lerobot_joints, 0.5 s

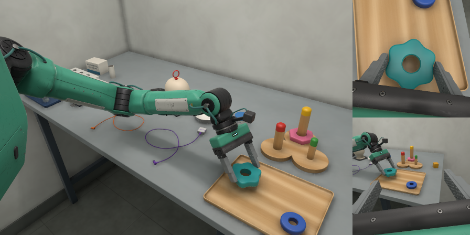R joints 24 28 2 98 -79 71 -63, 642 -242 229, 40 91 -7, 91 -38 17, 110. L joints 41 35 -40 95 -116 72 -21, 672 170 52, 33 -49 -81, -83 -55 -1, 79. Torso joints 616. Camera 508 -400 610, -2 84 -54, 100 -2 -7
{"right_j1.pos": 24.4, "right_j2.pos": 27.5, "right_j3.pos": 2.2, "right_j4.pos": 98.3, "right_j5.pos": -79.4, "right_j6.pos": 70.9, "right_j7.pos": -63.3, "right_grip.pos": 100, "left_j1.pos": 40.8, "left_j2.pos": 35.2, "left_j3.pos": -39.5, "left_j4.pos": 94.6, "left_j5.pos": -116.2, "left_j6.pos": 71.6, "left_j7.pos": -21.1, "left_grip.pos": 72, "t1.pos": 615.5}

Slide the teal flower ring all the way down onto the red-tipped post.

{"right_j1.pos": 24.4, "right_j2.pos": 27.5, "right_j3.pos": 2.2, "right_j4.pos": 98.3, "right_j5.pos": -79.4, "right_j6.pos": 70.9, "right_j7.pos": -63.3, "right_grip.pos": 100, "left_j1.pos": 46.9, "left_j2.pos": 35.8, "left_j3.pos": -37.3, "left_j4.pos": 97.3, "left_j5.pos": -123.6, "left_j6.pos": 77.8, "left_j7.pos": -0.8, "left_grip.pos": 50, "t1.pos": 615.5}
